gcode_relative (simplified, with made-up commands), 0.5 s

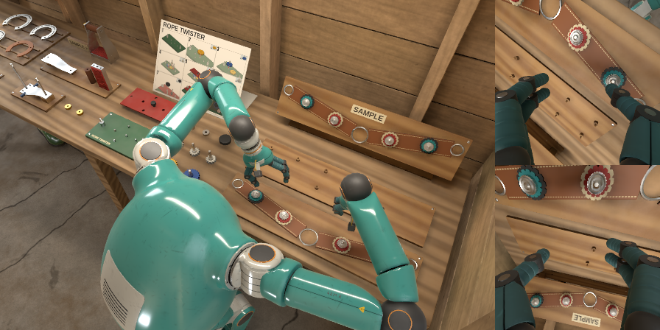R 441 -279 984, 36 2 -93, -48 86 -17, 79, tips 0 -49 145, 12 48 147, -12 48 147. L 339 -18 979, 20 -30 -93, -69 63 -35, 79, tips 0 49 146, 12 -48 147, -12 -48 146. Base. Camera -152 -488 1949, 39 46 -80, 73 -68 -3

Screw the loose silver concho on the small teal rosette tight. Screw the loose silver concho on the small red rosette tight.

M2
